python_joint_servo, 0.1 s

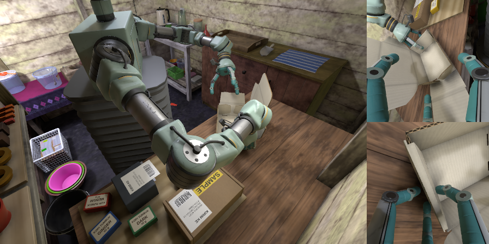R joints 59 60 -73 102 108 -82 41, 467 -291 852, 5 30 -95, 93 32 15, 35, tips 0 -26 146, 24 12 147, -22 10 147. L joints 69 30 -78 93 129 -60 32, 489 -45 969, -12 -81 -57, -90 34 -29, 132, tips 0 75 146, 63 -36 146, -65 -38 147. Torso joints 396. Base. Camera 203 -729 1435, 6 73 -68, 99 -15 -6
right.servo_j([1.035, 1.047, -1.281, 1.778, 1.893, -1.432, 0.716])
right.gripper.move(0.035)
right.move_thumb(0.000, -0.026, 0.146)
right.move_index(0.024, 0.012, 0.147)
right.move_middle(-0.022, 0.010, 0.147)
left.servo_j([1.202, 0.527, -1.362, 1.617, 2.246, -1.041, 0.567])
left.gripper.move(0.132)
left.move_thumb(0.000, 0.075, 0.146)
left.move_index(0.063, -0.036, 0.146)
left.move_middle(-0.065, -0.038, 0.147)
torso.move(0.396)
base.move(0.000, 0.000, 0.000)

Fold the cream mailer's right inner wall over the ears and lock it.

right.servo_j([1.041, 1.035, -1.279, 1.749, 1.920, -1.452, 0.660])
right.gripper.move(0.020)
right.move_index(0.019, 0.011, 0.145)
right.move_middle(-0.017, 0.011, 0.146)
left.servo_j([1.220, 0.542, -1.380, 1.647, 2.237, -1.028, 0.631])
left.gripper.move(0.125)
left.move_thumb(0.000, 0.073, 0.147)
left.move_index(0.058, -0.033, 0.146)
left.move_middle(-0.062, -0.036, 0.147)
